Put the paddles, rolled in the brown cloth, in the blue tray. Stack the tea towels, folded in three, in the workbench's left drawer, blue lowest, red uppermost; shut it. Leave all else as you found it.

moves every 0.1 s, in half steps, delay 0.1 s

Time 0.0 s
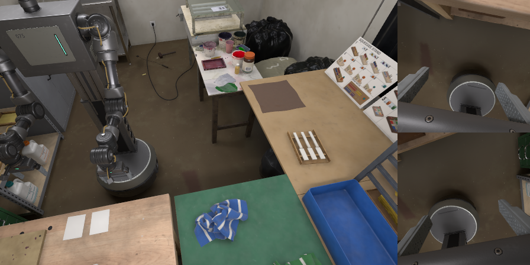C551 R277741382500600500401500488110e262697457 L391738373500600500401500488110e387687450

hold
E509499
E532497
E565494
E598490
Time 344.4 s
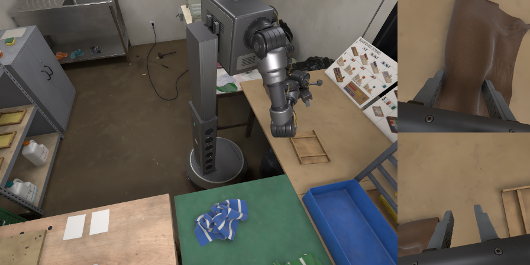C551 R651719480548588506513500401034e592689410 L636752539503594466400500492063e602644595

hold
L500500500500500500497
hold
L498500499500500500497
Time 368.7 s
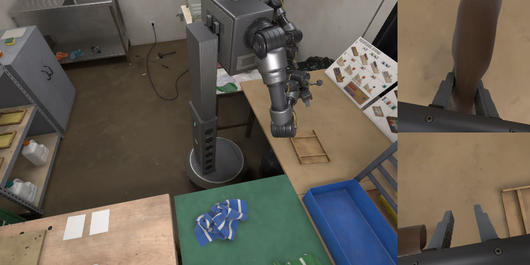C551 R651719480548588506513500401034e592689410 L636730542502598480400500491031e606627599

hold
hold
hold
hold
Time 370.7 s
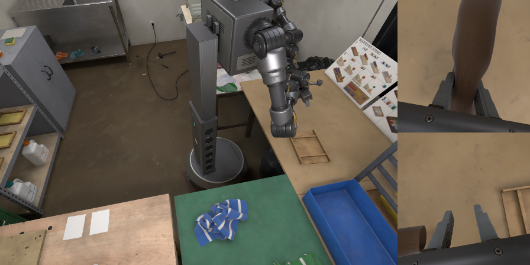C551 R651719480548588506513500401034e592689410 L636730542502598480400500491031e606627599

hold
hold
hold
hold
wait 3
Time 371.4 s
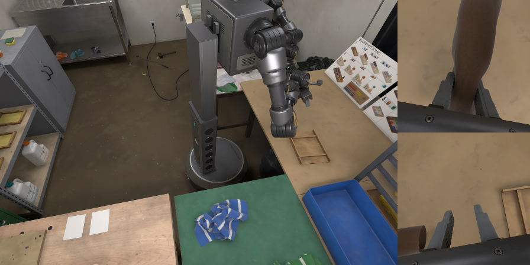C551 R651719480548588506513500401034e592689410 L636730542502598480400500491031e606627599

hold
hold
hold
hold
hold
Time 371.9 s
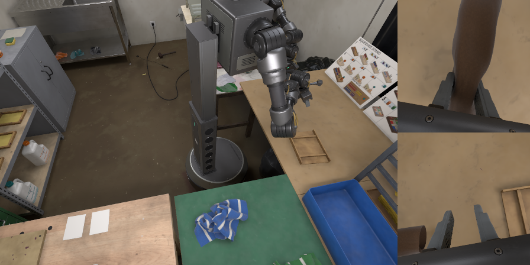C551 R651719480548588506513500401034e592689410 L636730542502598480400500491031e606627599

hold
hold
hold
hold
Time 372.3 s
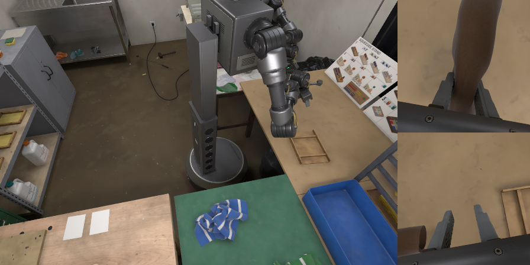C551 R651719480548588506513500401034e592689410 L636730542502598480400500491031e606627599

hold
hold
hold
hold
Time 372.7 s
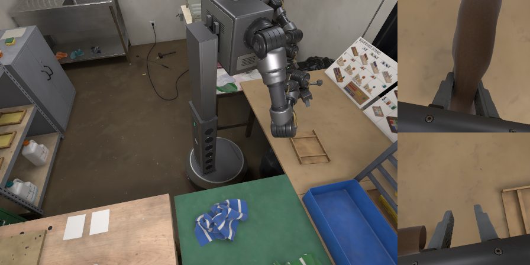C551 R651719480548588506513500401034e592689410 L636730542502598480400500491031e606627599

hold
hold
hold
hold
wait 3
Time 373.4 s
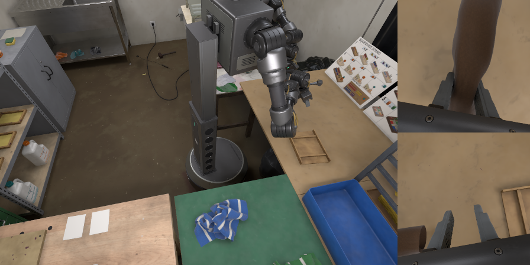C551 R651719480548588506513500401034e592689410 L636730542502598480400500491031e606627599

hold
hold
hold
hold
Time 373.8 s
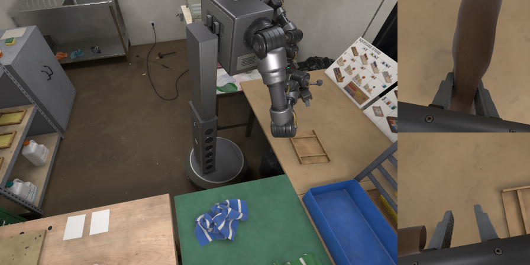C551 R651719480548588506513500401034e592689410 L636730542502598480400500491031e606627599

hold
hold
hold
L499474502e505474504
L499448502
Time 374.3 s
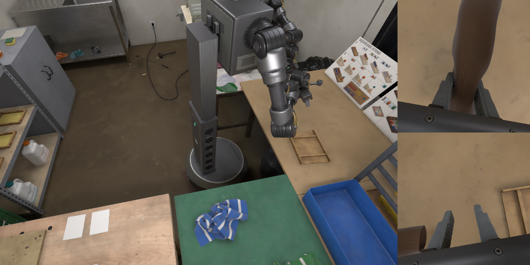C551 R651719480548588506513500401034e592689410 L635729542502598480400500491031e606627599

L499438504
L499438504
L499438502
L499440502
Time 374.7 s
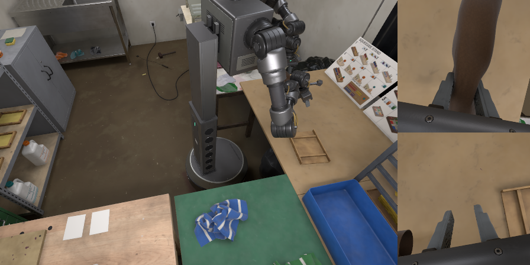C551 R651719480548588506513500401034e592689410 L635716543502598480400500491031e607618602

L501440503
L501442503
L497464501
hold
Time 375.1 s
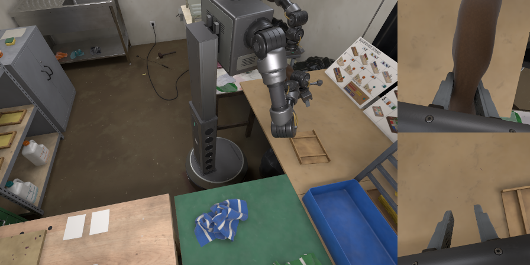C551 R651719480548588506513500401034e592689410 L636704543502598480400500491031e607609605

L500498500
hold
hold
L500500500
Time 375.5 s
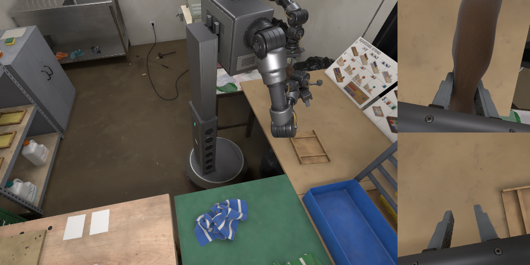C551 R651719480548588506513500401034e592689410 L635703543502598480400500491031e607608605

hold
hold
B500500498
B500500496
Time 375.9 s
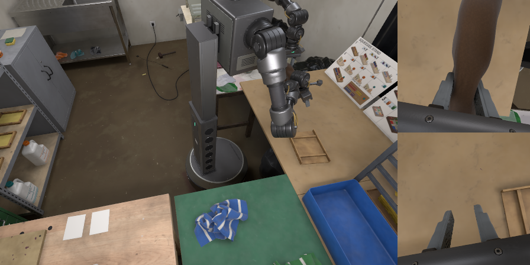C551 R651719480548588506513500401034e592689410 L635703543502598480400500491031e607608605

B500500493
B500500490
B500500488
B500500488
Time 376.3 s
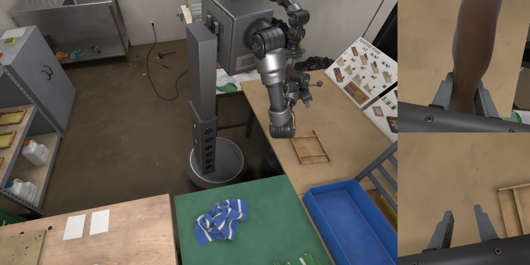C551 R650719476548588505510500400034e589689408 L636703540501598480400500493031e610608603

B500500486
B500500484
B500500484
B500500484
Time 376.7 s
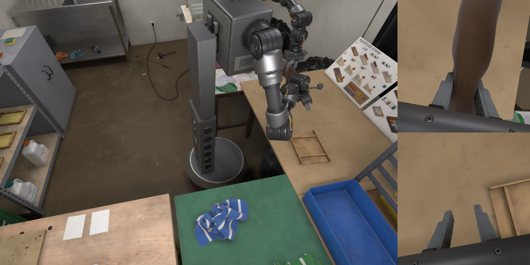C551 R649719472548588503506500400034e586689406 L638703536500598480400500497031e613608600

B500500483
B500500483
B500500484
B500500484
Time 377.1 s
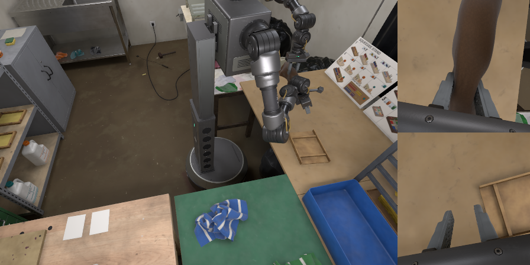C551 R647719465548588500500500400034e580689403 L640703529499598480400500503031e619608594

B500500485
B500500487
B499500489
B499500491
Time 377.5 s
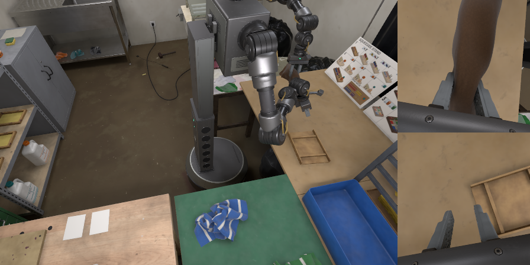C551 R646719460548588498496500400034e576689401 L640703525498598480400500507031e622608590

B500500492
B500500494
hold
hold
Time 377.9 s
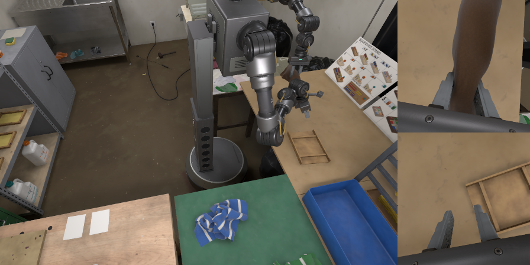C551 R645719458548588498494500400034e574689400 L641703522498598480400500509031e624608589

B500500498
B500500495
B500500493
B500500491
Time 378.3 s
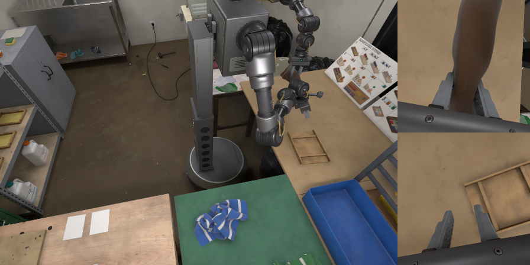C551 R644719456548588497493500400034e573689399 L641703521498598480400500510031e625608587

B500500488
B500500486
B500500486
B500500485
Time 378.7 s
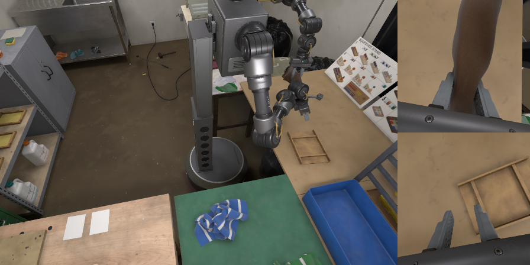C551 R642719452548588495490500401034e570689398 L641703517497598480401500513031e627608585

B500500484
B500500482
B500500483
B500500484
